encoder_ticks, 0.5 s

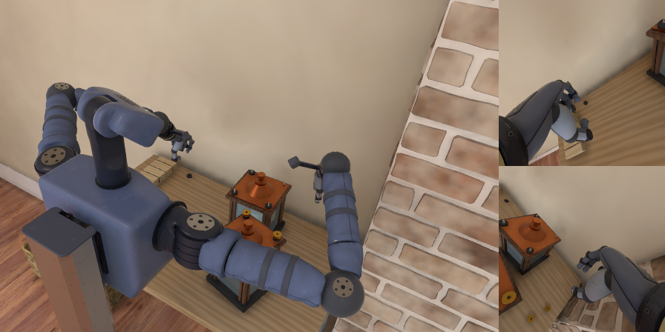R joints 79 85 -57 115 91 -70 12, 476 -365 1205, 5 2 -100, 94 33 6, 38, tips 15 21 124, 24 73 126, 6 74 126, -10 40 66, -21 39 59. L joints 103 51 -109 119 56 -67 79, 531 181 1068, 0 -1 -100, -100 -1 0, 23, tips 17 -20 107, 16 -74 108, 6 -43 74, -10 -40 66, -22 -39 59. Torso joints 782. Base. Camera -450 -606 1994, 71 36 -61, 51 -86 7
2947,3019,1396,3360,3083,1247,2182,38,15,21,124,24,73,126,6,74,126,-10,40,66,-21,39,59,3215,2625,813,3405,2684,1285,2947,23,17,-20,107,16,-74,108,6,-43,74,-10,-40,66,-22,-39,59,782,0,0,2048

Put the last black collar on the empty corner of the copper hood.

2948,3019,1397,3359,3084,1246,2182,38,15,21,124,24,73,126,6,74,126,-10,41,65,-21,39,58,3084,2529,777,3193,2586,1274,3140,24,17,-20,107,17,-74,108,6,-43,74,-10,-41,65,-21,-39,59,781,0,0,2048
